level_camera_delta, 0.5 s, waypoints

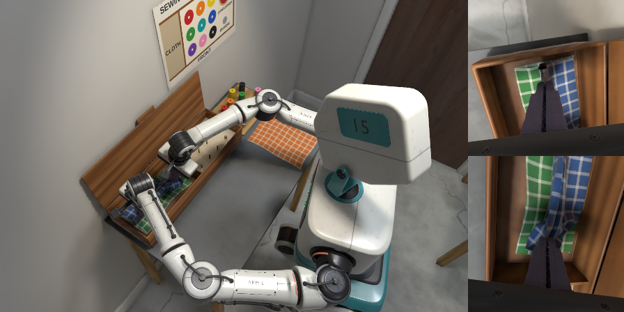R -205 1034 640, -23 96 15, -80 -28 53, 2. L -301 1035 499, -23 96 16, -80 -28 53, 2. Base. Camera 1107, 1 81 58, 100 -1 0

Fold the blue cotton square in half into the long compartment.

R515519491496501493503 L515519489495500494502
